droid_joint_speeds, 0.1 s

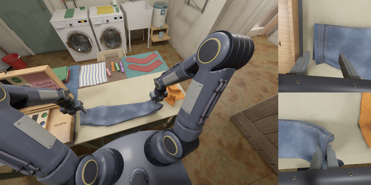R joints -7 25 -15 126 -28 30 17, 353 -245 904, 0 0 -100, 0 -100 0, 9. L joints -5 30 -22 112 -14 36 -3, 412 296 907, 0 0 -100, 1 -100 0, 62. Torso joints 554. Base. Head -16 56. Camera 41 -20 1556, 54 -16 -83, -28 -96 0

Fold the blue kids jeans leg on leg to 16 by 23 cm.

[-0.29, -0.12, 0.08, -0.04, 0.08, 0.27, 0.24, 0.96, 0.00, 0.00, 0.00, 0.00, 0.00, 0.00, 0.00, 0.44, 0.000, 0.000, 0.000, 0.00, 0.00, 0.00]
